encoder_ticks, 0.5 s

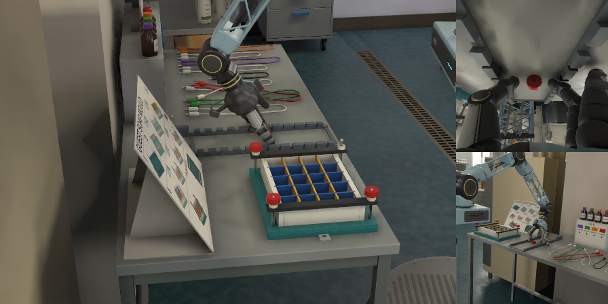R joints -19 61 -20 91 14 62 73, 637 28 907, -50 -13 -85, 20 -98 3, 58, tips 0 -38 178, 30 112 167, 0 43 180, -30 126 155. Torso joints 660. Base. Camera 571 1829 1736, 9 -89 -44, -100 -9 -2
1831,2744,1819,3081,2205,2757,2878,58,0,-38,178,30,112,167,0,43,180,-30,126,155,660,0,0,2048

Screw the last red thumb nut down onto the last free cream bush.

1832,2745,1819,3080,2204,2756,2877,42,0,-28,177,30,115,165,0,35,180,-30,126,156,660,0,0,2048
